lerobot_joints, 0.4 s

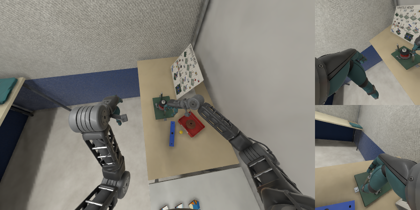R joints 22 39 -36 98 68 -57 -15, 503 -135 158, -14 22 -97, 69 72 6, 28, tips 15 17 124, 15 77 125, 6 43 74, -10 40 66. L joints 16 -10 -15 134 -16 -115 3, 451 140 380, 0 0 -100, -100 0 0, 96, tips 15 12 123, 21 -106 124, 4 -106 125, -13 -107 122. Torso joints 552. Base. Head -9 63. Camera 223 -9 847, 45 -7 -89, -15 -99 0
{"right_j1.pos": 21.8, "right_j2.pos": 38.7, "right_j3.pos": -36.5, "right_j4.pos": 97.9, "right_j5.pos": 67.5, "right_j6.pos": -56.8, "right_j7.pos": -15.3, "right_grip.pos": 29, "right_thumb_x.pos": 15.1, "right_thumb_y.pos": 17.2, "right_thumb_z.pos": 124.3, "right_index_x.pos": 15.2, "right_index_y.pos": 76.8, "right_index_z.pos": 124.9, "right_middle_x.pos": 6.1, "right_middle_y.pos": 43.4, "right_middle_z.pos": 74.1, "right_ring_x.pos": -9.8, "right_ring_y.pos": 40.0, "right_ring_z.pos": 66.0, "left_j1.pos": 16.1, "left_j2.pos": -10.1, "left_j3.pos": -14.5, "left_j4.pos": 134.3, "left_j5.pos": -15.8, "left_j6.pos": -115.2, "left_j7.pos": 3.5, "left_grip.pos": 100, "left_thumb_x.pos": 15.1, "left_thumb_y.pos": 12.0, "left_thumb_z.pos": 123.1, "left_index_x.pos": 21.1, "left_index_y.pos": -105.7, "left_index_z.pos": 124.2, "left_middle_x.pos": 4.0, "left_middle_y.pos": -106.2, "left_middle_z.pos": 125.3, "left_ring_x.pos": -12.5, "left_ring_y.pos": -106.9, "left_ring_z.pos": 121.5, "t1.pos": 552.3, "forward.pos": 0.0, "left.pos": 0.0, "turn_left.pos": 0.0, "pan.pos": -8.6, "tilt.pos": 62.9}

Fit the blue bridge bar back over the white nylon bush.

{"right_j1.pos": 16.1, "right_j2.pos": 45.5, "right_j3.pos": -39.1, "right_j4.pos": 107.6, "right_j5.pos": 68.1, "right_j6.pos": -56.2, "right_j7.pos": -27.4, "right_grip.pos": 29, "right_thumb_x.pos": 15.2, "right_thumb_y.pos": 16.6, "right_thumb_z.pos": 124.3, "right_index_x.pos": 15.1, "right_index_y.pos": 76.8, "right_index_z.pos": 124.9, "right_middle_x.pos": 6.1, "right_middle_y.pos": 43.2, "right_middle_z.pos": 74.3, "right_ring_x.pos": -9.8, "right_ring_y.pos": 39.7, "right_ring_z.pos": 65.6, "left_j1.pos": 16.1, "left_j2.pos": -10.1, "left_j3.pos": -14.6, "left_j4.pos": 134.3, "left_j5.pos": -15.9, "left_j6.pos": -115.2, "left_j7.pos": 3.5, "left_grip.pos": 100, "left_thumb_x.pos": 15.1, "left_thumb_y.pos": 12.0, "left_thumb_z.pos": 123.1, "left_index_x.pos": 21.1, "left_index_y.pos": -105.7, "left_index_z.pos": 124.2, "left_middle_x.pos": 4.0, "left_middle_y.pos": -106.2, "left_middle_z.pos": 125.3, "left_ring_x.pos": -12.6, "left_ring_y.pos": -106.9, "left_ring_z.pos": 121.5, "t1.pos": 552.3, "forward.pos": 0.0, "left.pos": 0.0, "turn_left.pos": 0.0, "pan.pos": -8.6, "tilt.pos": 62.8}
